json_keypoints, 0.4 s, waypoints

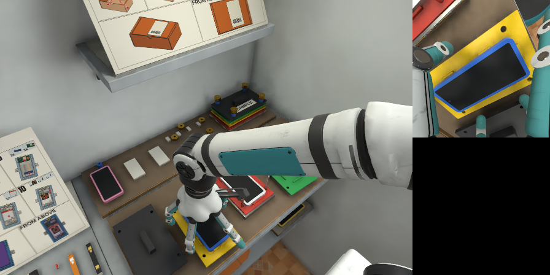R 436 145 53, 0 0 -100, -1 100 0, 132, tips 0 -74 146, 111 -36 131, 44 60 146, -43 60 147, -113 -37 129. Base. Camera 186 309 648, 57 -42 -70, -60 -80 -1
{"arm": {"points": [435.4, 145.9, 173.2, 436.0, 69.3, 53.6, 435.2, 221.4, 52.9], "thumb": [0.0, -74.0, 146.5], "index": [111.0, -36.1, 130.9], "middle": [43.8, 60.3, 146.4], "ring": [-43.4, 59.6, 146.9], "little": [-112.8, -36.9, 129.0]}, "base": [0.0, 0.0, 0.000]}

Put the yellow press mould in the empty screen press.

{"arm": {"points": [401.5, 156.6, 185.4, 401.8, 87.1, 61.5, 401.2, 238.9, 69.5], "thumb": [0.0, -74.1, 146.4], "index": [113.0, -36.6, 128.8], "middle": [43.6, 59.9, 146.5], "ring": [-43.8, 59.8, 146.9], "little": [-112.3, -37.0, 129.5]}, "base": [0.0, -0.1, 0.000]}
